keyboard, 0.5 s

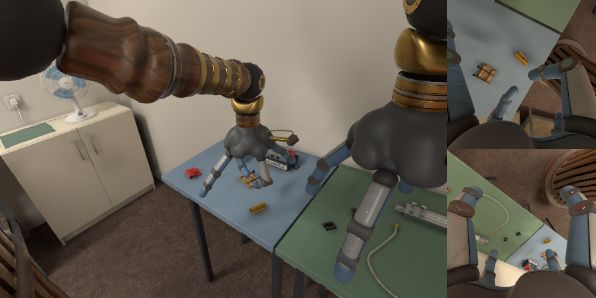R 205 280 235, 0 100 0, -64 0 77, 195, tips 0 -110 179, 109 0 179, 0 109 179, -109 0 179. L 39 415 519, 0 100 0, 40 0 -91, 35, tips 0 32 164, 146 0 157, 0 -23 163, -145 0 158. Camera 529, -5 50 86, 100 10 0

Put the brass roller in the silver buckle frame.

L> d1 f1 s2 x13 thumb 0 -8 -1 middle 0 1 0
